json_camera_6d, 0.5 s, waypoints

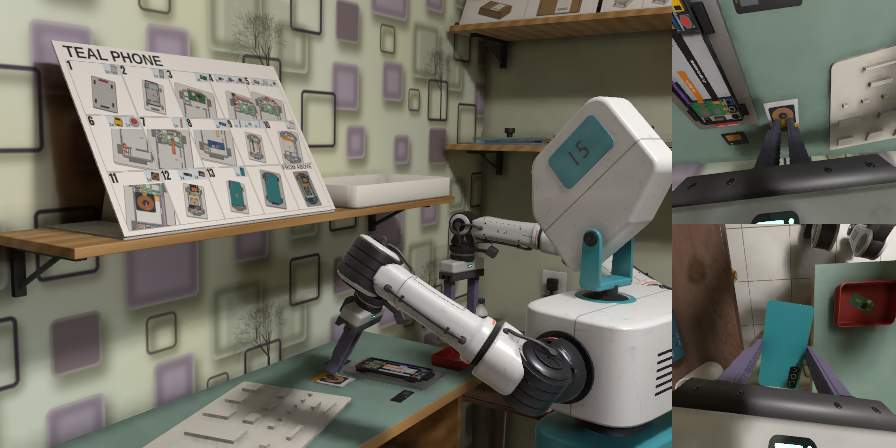R 324 255 1865, -1 99 12, -74 7 -67, 78. L -2 311 1565, -41 85 33, -48 10 -87, 12. Base. Camera 541, 1 -99 -13
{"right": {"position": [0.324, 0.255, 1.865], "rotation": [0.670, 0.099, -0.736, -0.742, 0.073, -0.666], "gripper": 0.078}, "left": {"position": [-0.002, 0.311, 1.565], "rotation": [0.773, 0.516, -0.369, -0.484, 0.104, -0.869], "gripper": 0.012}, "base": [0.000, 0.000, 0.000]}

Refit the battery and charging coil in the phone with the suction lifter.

{"right": {"position": [0.324, 0.255, 1.865], "rotation": [0.670, 0.099, -0.736, -0.742, 0.073, -0.666], "gripper": 0.069}, "left": {"position": [0.018, 0.291, 1.568], "rotation": [0.773, 0.513, -0.374, -0.488, 0.104, -0.867], "gripper": 0.000}, "base": [0.000, 0.000, 0.000]}
